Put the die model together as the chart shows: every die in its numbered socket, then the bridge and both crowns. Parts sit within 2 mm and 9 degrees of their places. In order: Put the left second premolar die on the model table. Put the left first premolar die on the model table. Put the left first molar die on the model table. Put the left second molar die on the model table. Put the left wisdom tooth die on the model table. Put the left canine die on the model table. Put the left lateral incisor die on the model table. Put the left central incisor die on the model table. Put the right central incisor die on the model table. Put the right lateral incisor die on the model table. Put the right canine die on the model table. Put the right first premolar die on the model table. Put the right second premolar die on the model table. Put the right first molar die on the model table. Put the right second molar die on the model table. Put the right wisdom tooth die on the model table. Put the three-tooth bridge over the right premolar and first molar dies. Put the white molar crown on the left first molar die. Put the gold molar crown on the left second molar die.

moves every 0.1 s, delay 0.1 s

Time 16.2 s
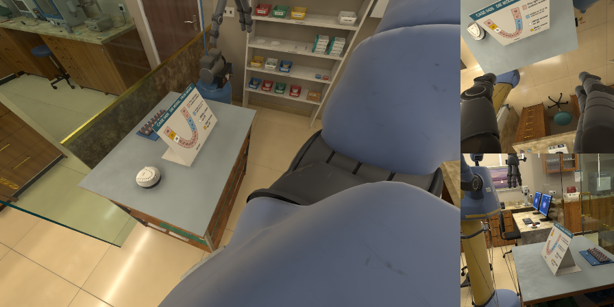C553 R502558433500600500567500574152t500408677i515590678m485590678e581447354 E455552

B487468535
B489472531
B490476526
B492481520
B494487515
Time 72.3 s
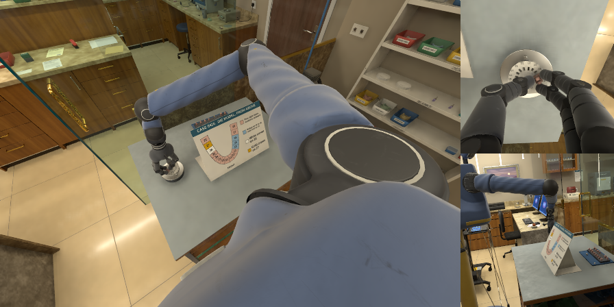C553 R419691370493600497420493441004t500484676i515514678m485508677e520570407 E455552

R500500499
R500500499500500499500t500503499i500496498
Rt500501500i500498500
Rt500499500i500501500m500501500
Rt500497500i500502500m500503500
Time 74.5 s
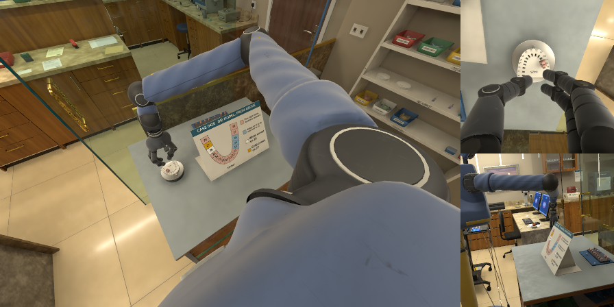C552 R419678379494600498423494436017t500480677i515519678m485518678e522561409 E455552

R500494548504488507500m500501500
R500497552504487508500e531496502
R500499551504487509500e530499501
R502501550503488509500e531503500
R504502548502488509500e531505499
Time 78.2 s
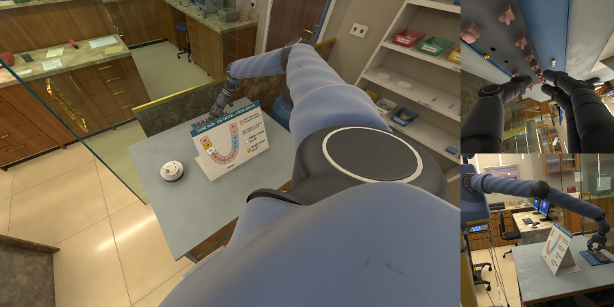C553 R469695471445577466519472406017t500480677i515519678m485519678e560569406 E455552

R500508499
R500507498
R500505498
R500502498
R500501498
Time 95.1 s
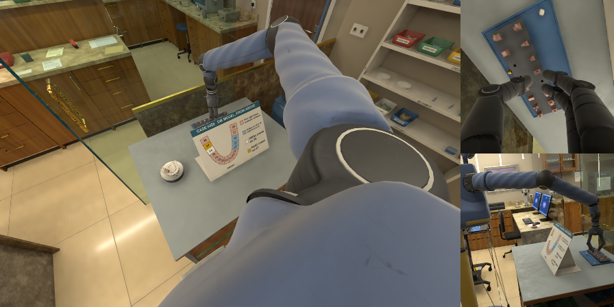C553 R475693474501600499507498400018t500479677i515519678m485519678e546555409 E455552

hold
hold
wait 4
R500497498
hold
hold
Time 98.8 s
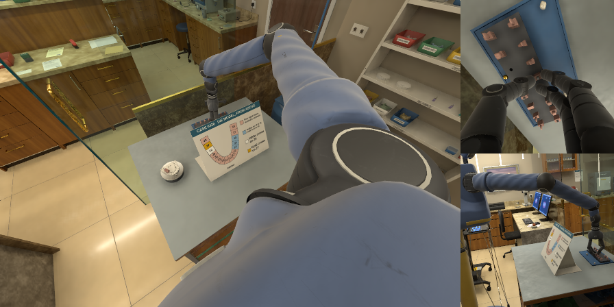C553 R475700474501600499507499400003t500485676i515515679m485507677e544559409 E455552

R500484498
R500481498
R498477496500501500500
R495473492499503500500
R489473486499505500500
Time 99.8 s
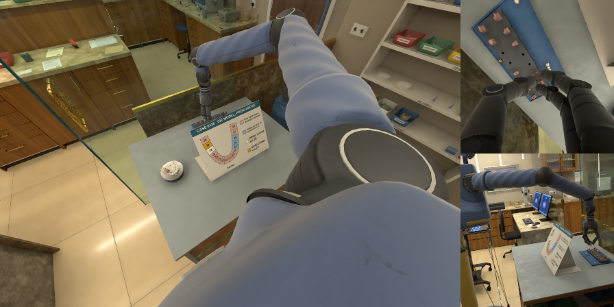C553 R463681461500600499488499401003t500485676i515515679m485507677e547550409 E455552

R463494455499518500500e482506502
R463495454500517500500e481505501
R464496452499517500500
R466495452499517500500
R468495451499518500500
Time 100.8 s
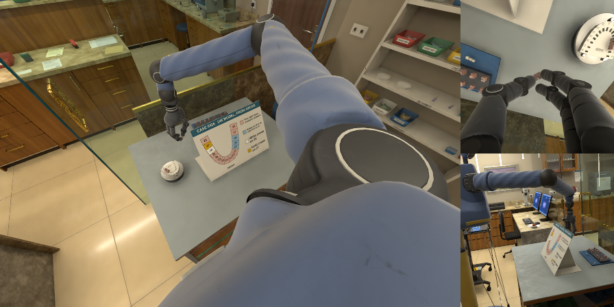C553 R430678415500600499433499425003t500485676i515515679m485507677e531554409 E455552

R480496452499516501500
R483498456499514500500e480504498
R484498460499512500500e475493498
R485499463500511500500e476491497
R487501467500510500500e481499497
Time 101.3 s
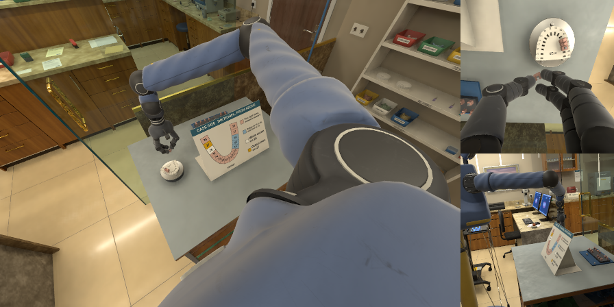C553 R420676392499600499416499446003t500485676i515515679m485507677e520554408 E455552

R489502471499509500500e483504497
R491506474499507500500i500492497e485511497
R492505480500505501500e490508498
R494508484e492509498
R496509488
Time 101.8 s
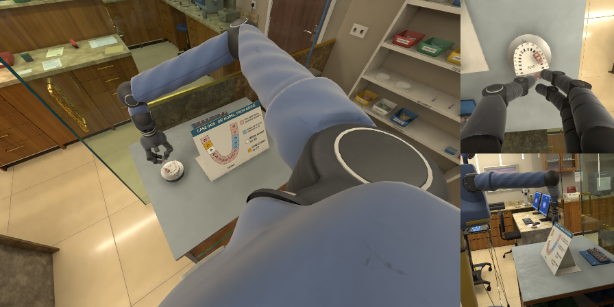C552 R414679378499600499409499459003t500485676i515515679m485507677e511555407 E455552

R498506493
R500505496
hold
R500499499
hold
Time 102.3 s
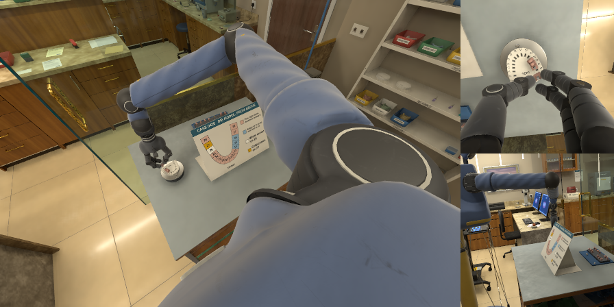C553 R413683375499600499408499460003t500485676i515515679m485507677e509558406 E455552

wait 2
R500500499499501499500
R500502499499503498500
R500504499498504497500
R500505499497505497500
R500506500497505497500
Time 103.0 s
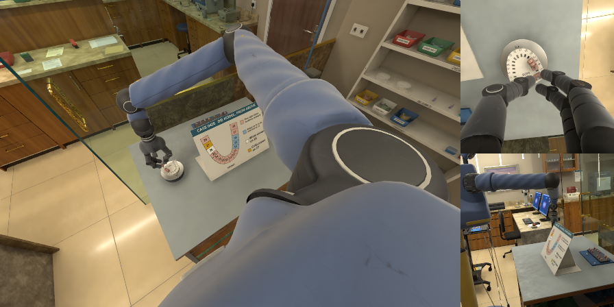C553 R413684375502600497407501464003t500485676i515515679m485507677e507560406 E455552

R500505500497504497500
R500504499498503498500
R500504499499502499500
R500503499
R500502499
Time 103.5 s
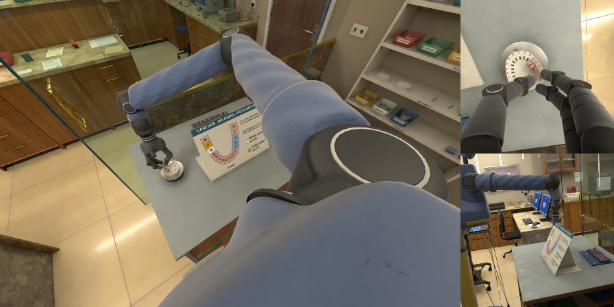C553 R413687375505600492405503469003t500485676i515515679m485507677e506562405 E455552

hold
hold
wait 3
R500499498
R500501498
R500502498
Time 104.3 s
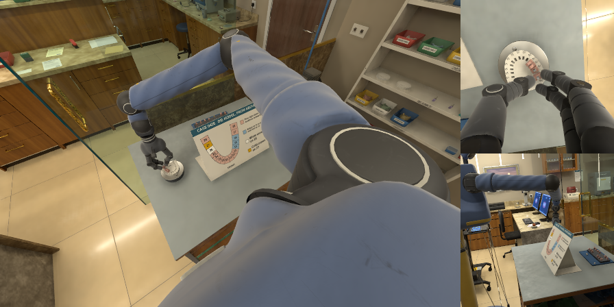C553 R413688375505600492405503469003t500485676i515515679m485507677e506562405 E455552

R501503499
R501502499
R500501498
R500500498
hold
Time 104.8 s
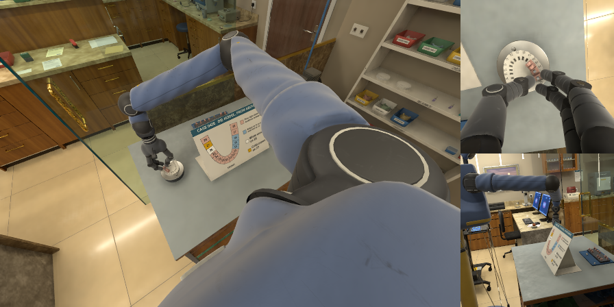C553 R413690375505600492405503469003t500485676i515515679m485507677e506563405 E455552

hold
hold
hold
R500499499501500500500
R500499498502500501500
R501500498503500503500
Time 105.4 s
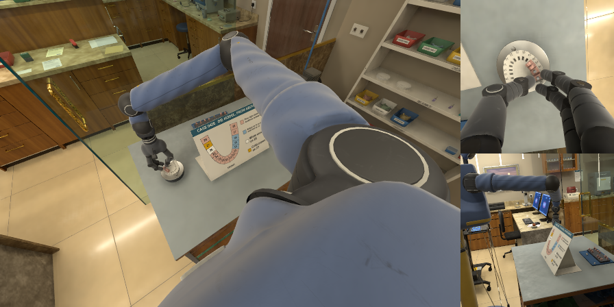C553 R413690376505600493405503469003t500485676i515515679m485507677e506564405 E455552

R502500498503500504500
R502500498503500503500
R501500497503500503500
hold
R500500498t500503499i500494498
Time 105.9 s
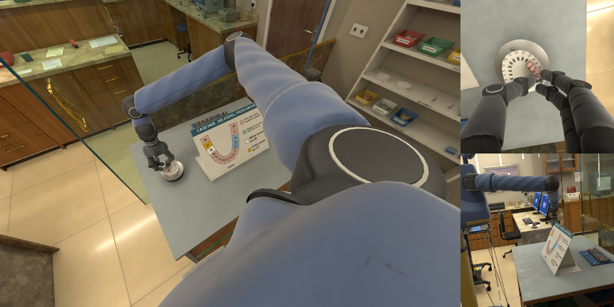C553 R414691375499600498405499469003t500485677i515515679m485507677e509564406 E455552

R500499499t500501500i500498500
Rt500499500i500501500m500501500
Rt500498500i500502500m500503500
Rt500497499i500503499m500504500
Rt500496499i500504499m500505500
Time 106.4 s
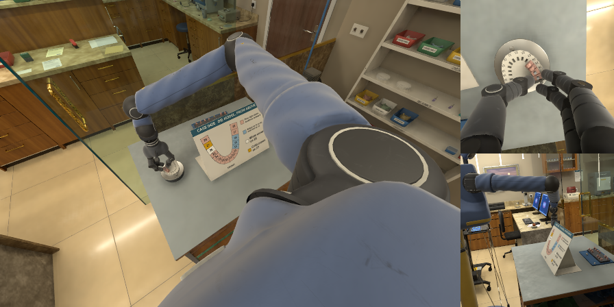C553 R414691375499600498405499469008t500483677i515517679m485509677e509564406 E455552

Rt500496500m500508501
Ri500501500m500507501
Rm500506501
hold
hold
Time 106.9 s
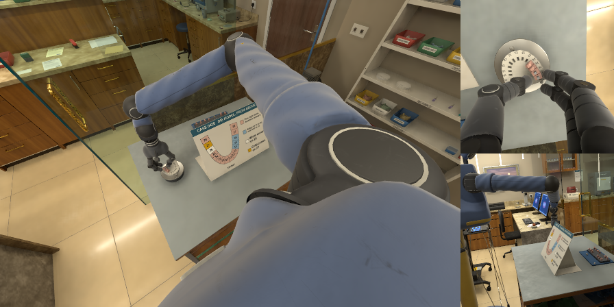C553 R414691375499600498405499469017t500479677i515519678m485518678e509564406 E455552

R500494498
R500489498
R500481499e504488502
R501476501501499501500
R501474506501497501500
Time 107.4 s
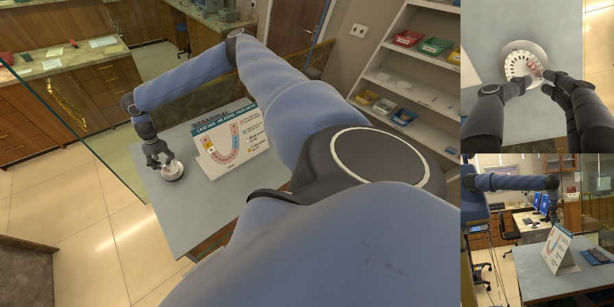C553 R414685376498600499405498469017t500479677i515519678m485519678e511560407 E455552

R502477512502495501500
R503481521503492502500
R504485529504489504500
R506491537505486506500
R507495543505484507500e533495504
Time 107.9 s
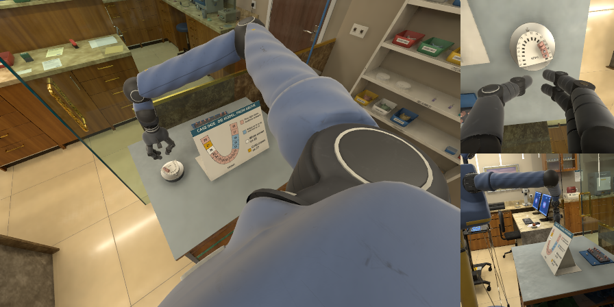C553 R415677386494600503410495456017t500479677i515519678m485519678e517555408 E455552

R508498547506483508500e537496504
R508500547505482508500e539499502
R510502545505482509500e540505501
R511500546504482509500e542504500
R516505545504482509500e543507499
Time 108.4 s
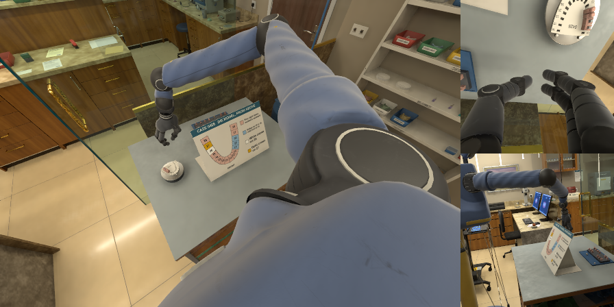C553 R419678411479597506430489430017t500479677i515519678m485519678e536554409 E455552

R518503545503482510500e543505498
R522503543502483510500e544507496
R525503541502483510500e541508495
R528503540501482510500e536504494
R530505538500482510500
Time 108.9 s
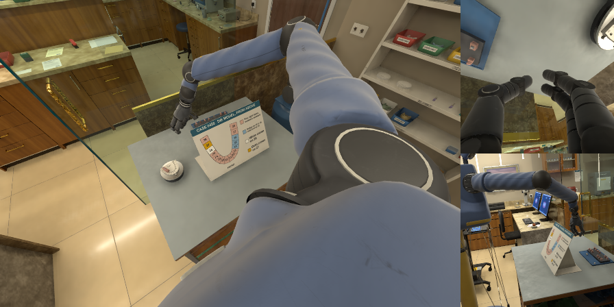C553 R429679434462592500458483411017t500479677i515519678m485519678e557555408 E455552

R532503536500483510500
R535504533500483510500
R534503531499483510500
R533504528498484508500e502506499
R529505524498486507500e493504502
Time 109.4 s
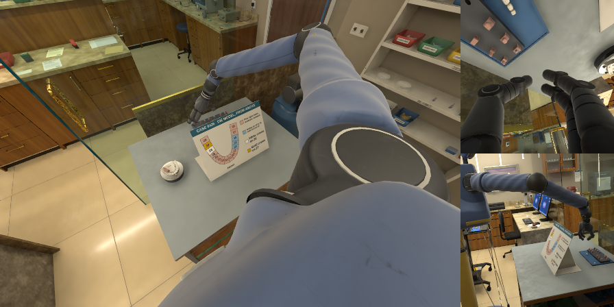C553 R445682452449584484492477403017t500479677i515519678m485519678e569558405 E455552

R527505523498487506500
R524506520498489505500
R521507517498491505500
R518508514499493504500
R515509512499494502500
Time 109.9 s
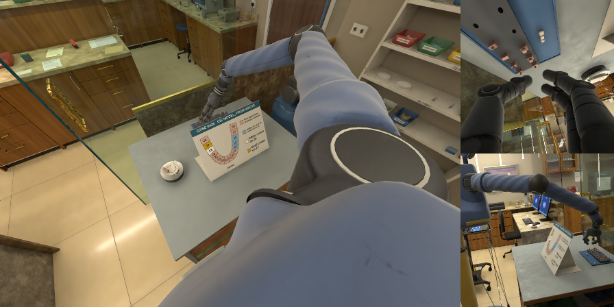C553 R460687464445577469516473405017t500479677i515519678m485519678e565561406 E455552

R510510507499496501500
R506510504
R504507501
R501503499
hold
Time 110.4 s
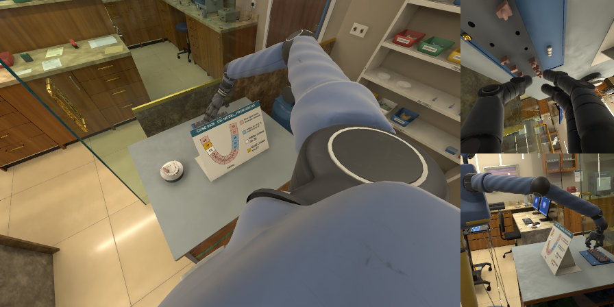C553 R463691466445576466519472406017t500479677i515519678m485519678e561563407 E455552

R500499498
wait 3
R500501499
R500503499
R500507499500499500500
R500510499
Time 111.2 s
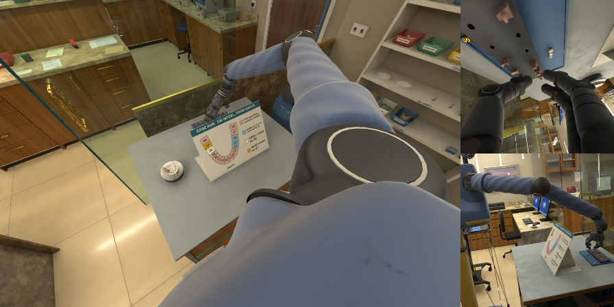C553 R463693467445577466519472406017t500479677i515519678m485519678e559565407 E455552

R500511499501499500500
R500509499501499500500
R501507498
R500505497
R500502498
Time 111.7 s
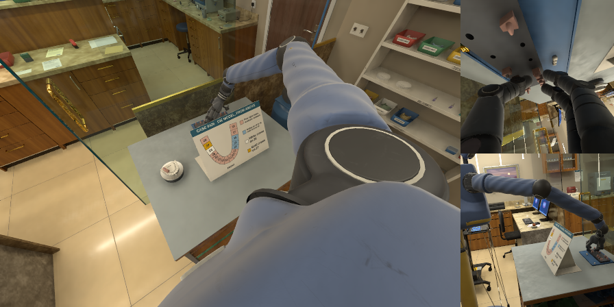C553 R463699467446577465521473406017t500479677i515519678m485519678e556568407 E455552

R500501498
hold
hold
Rt500503501i500495500m500497501
R500500498t500504501m500496501
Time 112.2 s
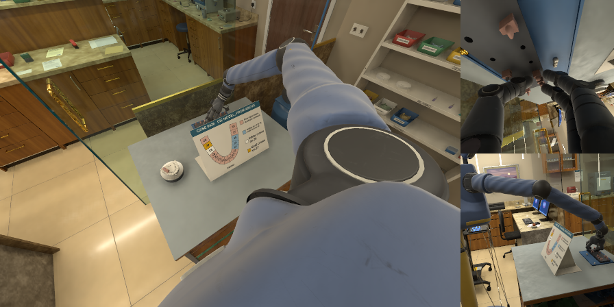C553 R463699467446577466521473406016t500480676i515519678m485519678e556569407 E455552

Ri500494500m500495500
Rt500504500i500494499m500494499
Rt500499500i500499499m500494499
Rm500495500
Rm500495500
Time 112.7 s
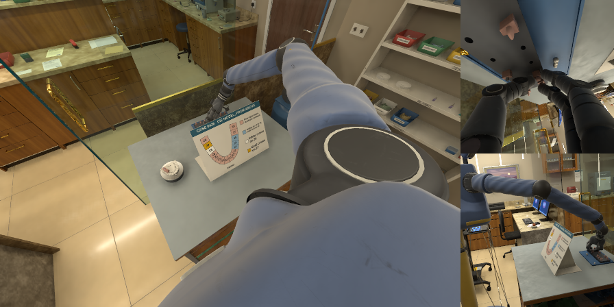C553 R463700467446577466521473406006t500484676i515516679m485511678e556569407 E455552

Rt500501500i500498499m500501500
Rt500503499i500496499m500499499
Rt500505499i500495499m500499499
hold
hold
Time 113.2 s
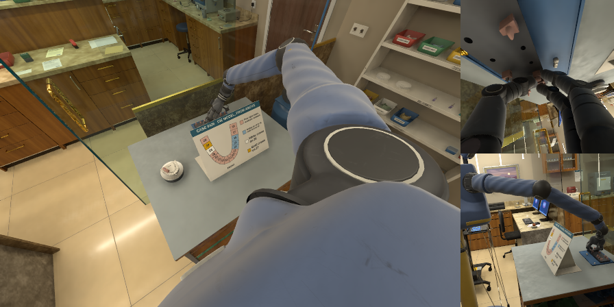C553 R463700467446577466521473406004t500486676i515516678m485509677e556569407 E455552

Ri500494498m500499499
hold
Rm500499500
hold
R500498498
R500496498
R500493498
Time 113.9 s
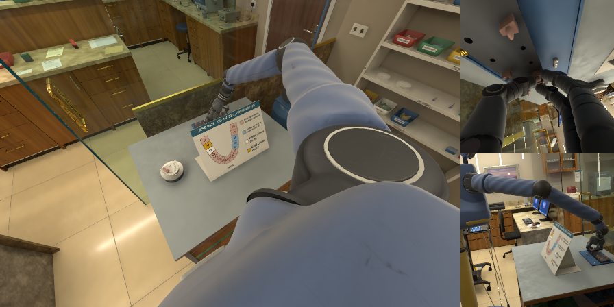C553 R463700467446577466521473406003t500486676i515516678m485507677e556569407 E455552

R500489498t500502499i500495498m500501500
R500485498
R500481498
R498477496500501499500i500496499
R494474492501502497500
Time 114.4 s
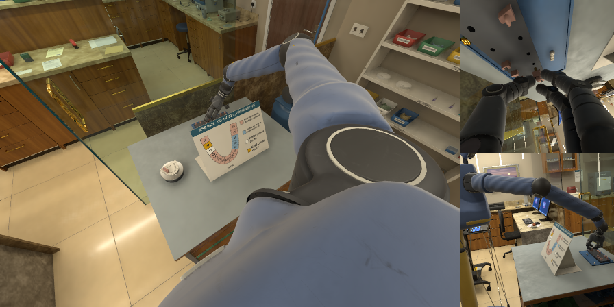C553 R463693467446577466521473406004t500485676i515515678m485508677e558565407 E455552

R488474486503505494500
R483477481505508492500
R478481476506511489500e506483501
R475484473506512487500
R472486471505513487500
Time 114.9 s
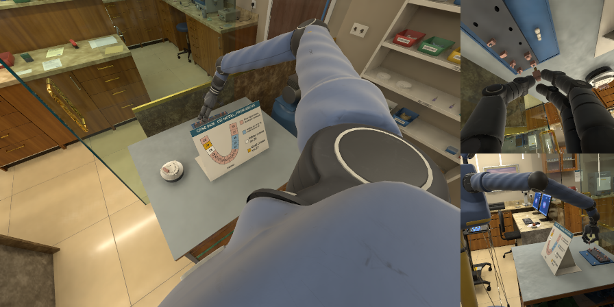C553 R454683459453586479504478402004t500485676i515515679m485508677e566556406 E455552

R470489470505514487500t500503499
R469491468504514487500t500504499i500495498m500499500
R467492466503515488500e465491506
R466494464501516489500i500494498
R463494461501517490500t500504498
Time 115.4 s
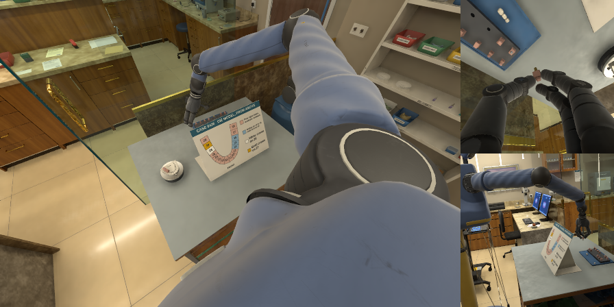C553 R439679444471596496474488404003t500486677i515515678m485507677e558550408 E455552

R463495459500517493500m500499500
R465495456500518496500
R468495455500518500500e475504501
R471495454500518503500e482505501
R476495453501518506500e492508500
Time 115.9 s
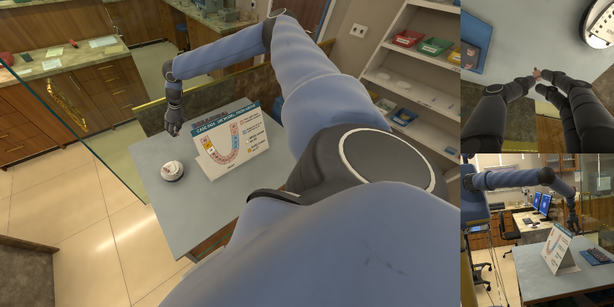C553 R422677422478597504444491418003t500486676i515515678m485507677e541550409 E455552

R481496454502517508500t500503499e500512500
R486496454503516510500t500504499e505512500
R490497455504514512500e508513499
R495498457505513512500
R498497459506513512500
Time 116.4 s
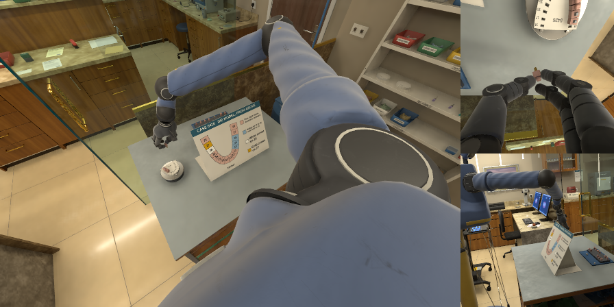C553 R413676400465592518425484436003t500486676i515515678m485507677e540555410 E455552

R501500462506512511500
R501499465506511511500
R501502469506509509500
R500504472506508508500e490516499
R500506476505506506500e488513499
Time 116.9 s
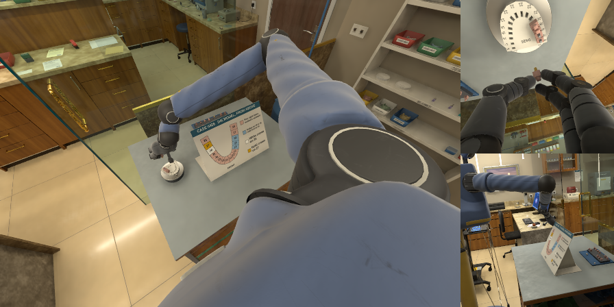C553 R413677383455582535417476450003t500486676i515515678m485507677e539563409 E455552

R500508479504505504500t500503499
R500509485502503503500t500502499i500495498m500501500
R500510489
R501507495501500500500
R501504496501500500500i500496499m500501500
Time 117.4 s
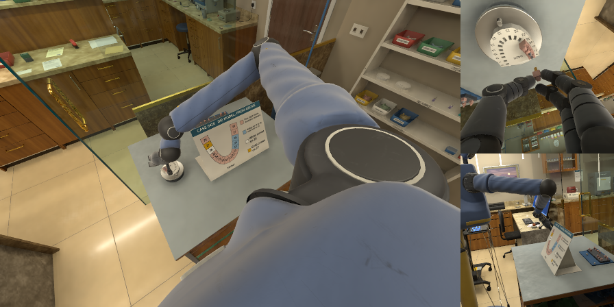C552 R413681376452577542415473454003t500485677i515515678m485507677e533569408 E455552

R500501498
hold
hold
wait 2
R499500499
R499502499499500499500
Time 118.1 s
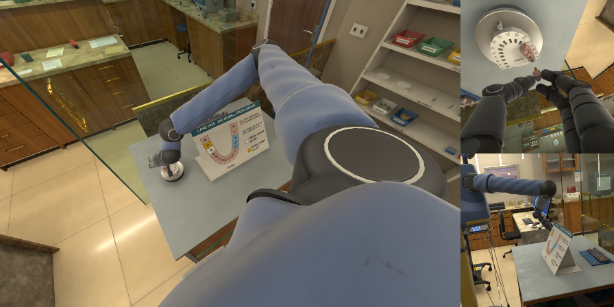C553 R413682376452577542415473454004t500485676i515515679m485508677e533570408 E455552

R498504499497500498500
R498505500497500497500
R499505500497499497500
R499505499497499497500
R499504499498500498500
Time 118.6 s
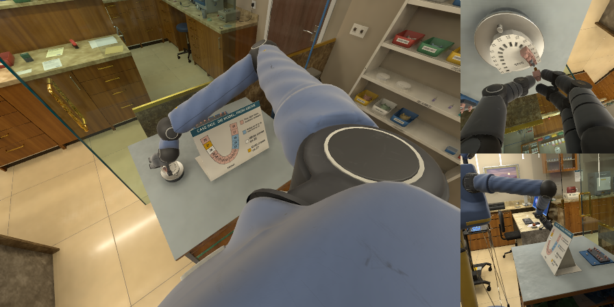C553 R412685376455581538415475454004t500485676i515515679m485508677e531571408 E455552

R499503499499500499500
R500502498
R500501498
hold
hold
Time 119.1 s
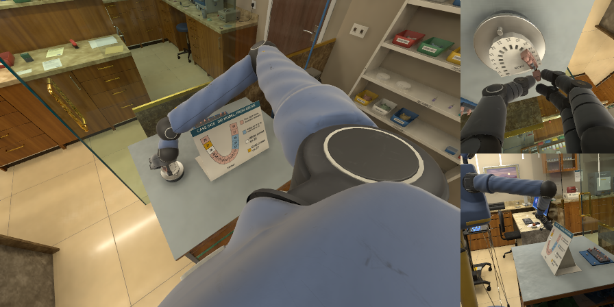C553 R412687376456582537414475455004t500485676i515515679m485508677e531571408 E455552

R500499498
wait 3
R500499498
R500501498
R500503498e499500499
R500503499500501499500
R500502499
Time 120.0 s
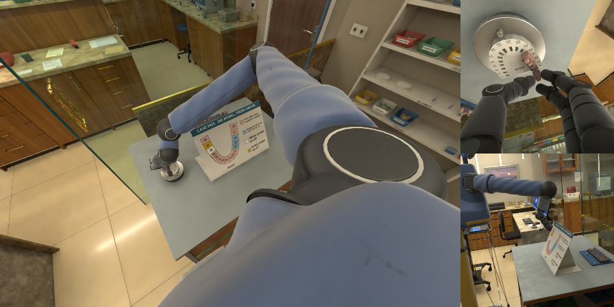C553 R412689376457582537414475455004t500485676i515515679m485508677e530571408 E455552

R500501499
hold
hold
hold
hold
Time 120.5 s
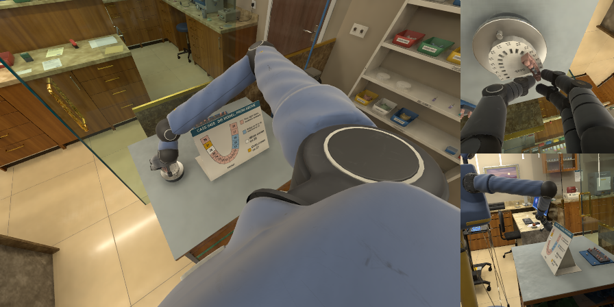C553 R412689376457582537414476455004t500485676i515515679m485508677e529571408 E455552

hold
hold
R500499498501500501500
R500500498502500502500
R501501497503500503500
